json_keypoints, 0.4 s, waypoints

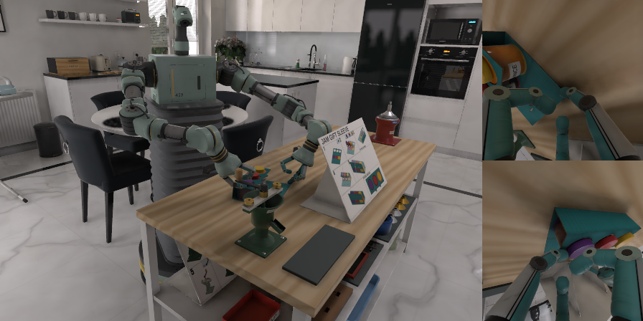R 580 56 68, -2 59 -81, -41 73 55, 11, tips 0 1 146, 16 10 108, -17 10 108. L 525 299 19, -8 -47 -88, -32 85 -42, 11, tips 0 3 148, 16 -10 108, -16 -10 109. Base. Camera 1528 -417 566, -84 41 -36, 43 90 3
{"right": {"points": [582.8, -15.0, 165.2, 586.4, 44.7, 60.1, 574.1, 67.1, 76.8], "thumb": [0.0, 1.5, 145.6], "index": [16.3, 9.7, 108.0], "middle": [-16.7, 9.6, 108.5]}, "left": {"points": [534.3, 354.5, 125.2, 520.1, 312.0, 12.9, 530.2, 285.5, 26.0], "thumb": [0.0, 2.9, 148.2], "index": [16.3, -9.8, 108.1], "middle": [-16.5, -9.5, 108.5]}, "base": [0.0, 0.0, 0.000]}

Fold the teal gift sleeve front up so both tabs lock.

{"right": {"points": [582.3, -13.4, 154.0, 588.1, 40.7, 44.9, 570.4, 72.9, 68.6], "thumb": [0.0, -22.6, 155.5], "index": [16.1, 9.9, 108.4], "middle": [-16.5, 9.8, 108.5]}, "left": {"points": [536.3, 351.8, 128.8, 521.7, 310.1, 15.8, 532.9, 280.4, 30.8], "thumb": [0.0, -8.2, 141.2], "index": [15.7, -9.0, 108.4], "middle": [-15.9, -9.8, 108.9]}, "base": [-0.1, 0.1, 0.000]}
